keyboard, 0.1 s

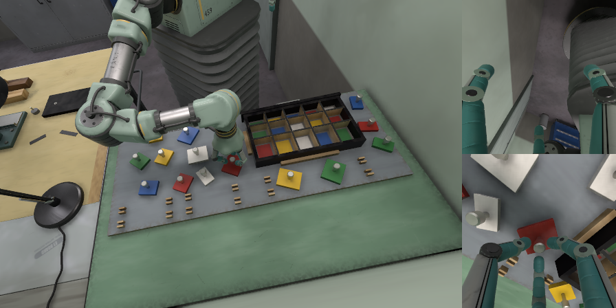R -62 614 358, 0 100 0, 94 0 34, 30, tips 0 -23 146, 20 12 147, -20 11 146. L 139 326 816, 16 91 37, -56 39 -73, 142, tips 0 82 147, 71 -41 147, -71 -41 147. Base. Camera 679, -9 85 52, 99 11 0

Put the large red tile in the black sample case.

R> f2 x8
